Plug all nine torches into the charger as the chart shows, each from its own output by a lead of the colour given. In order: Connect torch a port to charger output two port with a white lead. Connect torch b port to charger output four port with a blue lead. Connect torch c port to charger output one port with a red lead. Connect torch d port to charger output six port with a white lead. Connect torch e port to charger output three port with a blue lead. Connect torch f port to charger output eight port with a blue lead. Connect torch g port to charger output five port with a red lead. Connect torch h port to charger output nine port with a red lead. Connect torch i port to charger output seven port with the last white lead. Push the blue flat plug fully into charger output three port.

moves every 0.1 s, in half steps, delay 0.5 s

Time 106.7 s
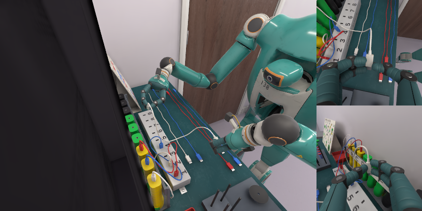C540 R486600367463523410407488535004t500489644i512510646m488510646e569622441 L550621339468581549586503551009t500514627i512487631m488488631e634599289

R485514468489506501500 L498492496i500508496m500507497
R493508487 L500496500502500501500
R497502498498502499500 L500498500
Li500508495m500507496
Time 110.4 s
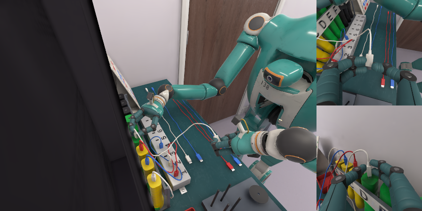C540 R477607344453507412412500547007t500486646i512509647m488512647e571617424 L548615336461572558584503554009t500513628i512487632m488488632e638601288

R500502503492500501500
R499504504486500502500
R500510503489500501500
R500518503
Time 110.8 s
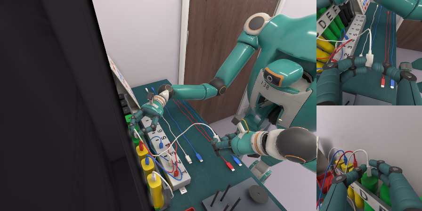C540 R477607343453507412412500547003t500488645i512507646m488510647e571617424 L548615336461572558584502554009t500513628i512487632m488488632e638602289

R499522502
R500526500
hold
hold
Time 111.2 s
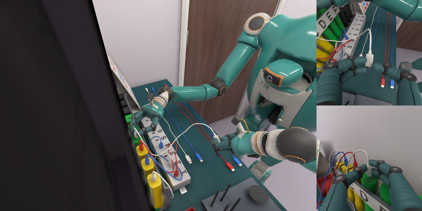C540 R477607344453499412412502547003t500488645i512507646m488510647e572618424 L548615336461571558584502554009t500513628i512487632m488488632e638602289

R500506500
R500496500
R500494500 Lt500492496i500511493
hold
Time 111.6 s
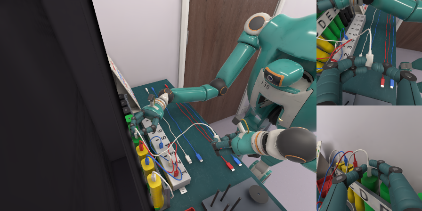C540 R477609344453498412412502547003t500488645i512507646m488510647e572618424 L548616336461572558584502554009t500513628i512487632m488488632e638602289

R500496500
hold
Rt500528483
R500498500t500521488i500484491m500482491
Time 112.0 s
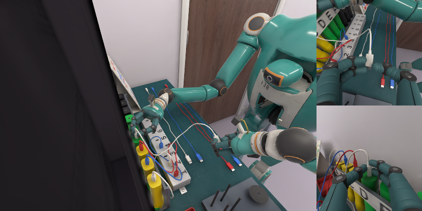C540 R477609344453500412412503547003t500488645i512507646m488510647e572619424 L548616336461572558584502554009t500513628i512487632m488488632e638602288

R500500500t500507496i500498497m500496497
R500502500t500496501i500508500m500505500
Rt500494501i500509500m500506500
Rt500494501i500509501m500506500
